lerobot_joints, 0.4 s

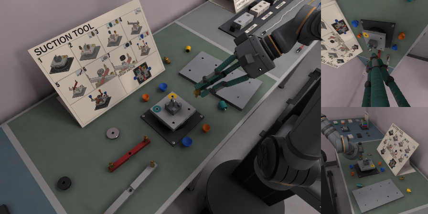R joints 23 122 2 122 19 91 -52, 160 -346 174, 55 -46 -70, -43 56 -71, 19. Torso joints 674. Camera 550 -136 675, -41 -41 -82, -71 70 0
{"j1.pos": 22.5, "j2.pos": 121.7, "j3.pos": 1.6, "j4.pos": 121.8, "j5.pos": 18.5, "j6.pos": 91.3, "j7.pos": -52.2, "grip.pos": 15, "t1.pos": 674.4}

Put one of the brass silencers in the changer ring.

{"j1.pos": 16.3, "j2.pos": 123.9, "j3.pos": -4.6, "j4.pos": 133.4, "j5.pos": 34.2, "j6.pos": 71.5, "j7.pos": -86.4, "grip.pos": 0, "t1.pos": 674.6}
